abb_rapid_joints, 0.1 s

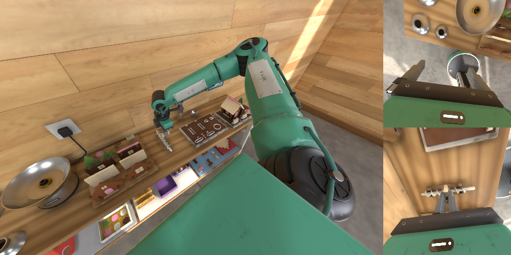R joints 109 44 -126 109 -88 62 -26, 567 -235 85, 8 0 -100, -100 5 -8, 8. L joints 104 73 -80 119 -74 108 -131, 449 374 314, 0 0 -100, 0 -100 0, 110. Torso joints 606. Base. Camera 118 -51 598, 54 -44 -71, -63 -78 0
T_ROB_R: MoveAbsJ [108.8,43.5,-126.0,108.6,-87.9,61.9,-26.0], vmax, fine, tool0;
T_ROB_R: g_MoveTo 7.6;
T_ROB_L: MoveAbsJ [104.5,72.7,-80.2,119.0,-74.1,108.2,-130.7], vmax, fine, tool0;
T_ROB_L: g_MoveTo 110.0;
Set_torso [605.6];
Set_base [0.0,0.0,0.0];

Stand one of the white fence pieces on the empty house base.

T_ROB_R: MoveAbsJ [107.2,52.2,-123.7,112.2,-90.4,65.8,-29.7], vmax, fine, tool0;
T_ROB_R: g_MoveTo 6.6;
T_ROB_L: MoveAbsJ [104.3,72.7,-80.3,119.1,-74.3,108.0,-130.7], vmax, fine, tool0;
Set_torso [607.9];
